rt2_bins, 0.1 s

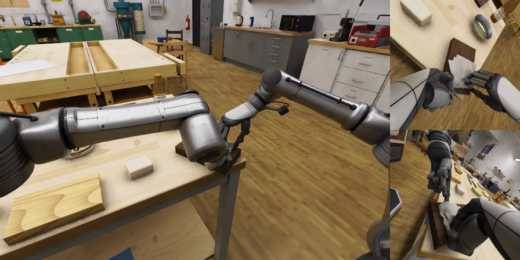R 575 -415 46, 3 9 -100, 28 95 10, 22, tips 15 31 134, 25 69 135, 7 69 135, -11 69 131. L 496 -363 89, 9 -94 -32, -52 -31 79, 0, tips 27 -85 102, 31 -119 132, 5 -44 70, -11 -40 64. Camera 134 -45 448, 76 -39 -52, -46 -89 0

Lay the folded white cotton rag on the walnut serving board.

0 128 129 128 129 128 128 212 128 127 128 128 126 128 128 126 128 128 126 128 128 128 128 128 128 128 255 128 128 128 128 128 128 128 128 128 128 128 128
